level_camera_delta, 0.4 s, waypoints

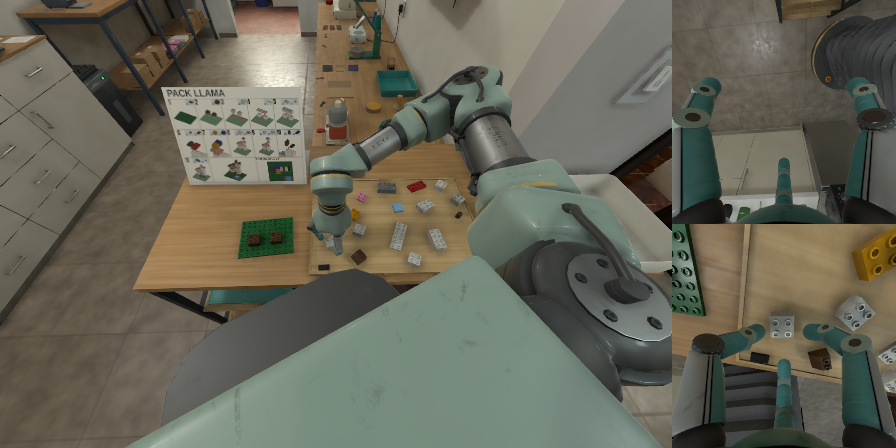R -8 541 312, 0 100 1, 97 0 -23, 50, tips 0 -33 146, 29 17 146, -29 17 147. L -520 270 -35, 0 100 0, 89 0 45, 142, tips 0 82 147, 71 -41 147, -71 -41 147. Base. Head -27 56. Camera 1437, 0 83 56, 100 0 0

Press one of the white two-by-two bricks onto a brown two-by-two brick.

R499506499i500500500m500500500 L500500500500500500500 B500500500
